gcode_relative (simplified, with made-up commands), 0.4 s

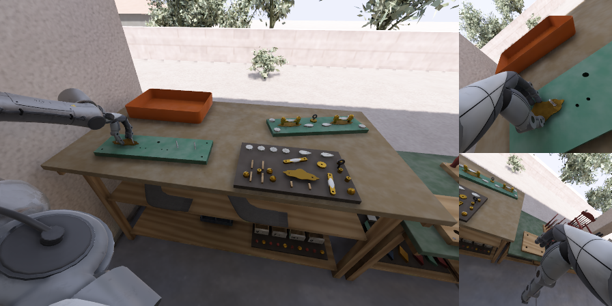R 501 -450 255, 0 0 -100, 100 0 0, 104, tips 9 -10 133, 25 112 135, 7 113 135, -11 113 131. L 474 753 40, 1 -1 -100, -91 -40 0, 31, tips 14 -26 134, 26 -71 135, 7 -75 134, -11 -46 60. Base. Head 29 39. Camera 127 43 483, 68 38 -63, 49 -87 0

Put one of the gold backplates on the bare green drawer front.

T2 G91 G1 X-0.6 Y-0.1 Z-2.1 A0.0 B0.0 C0.0 S15.8
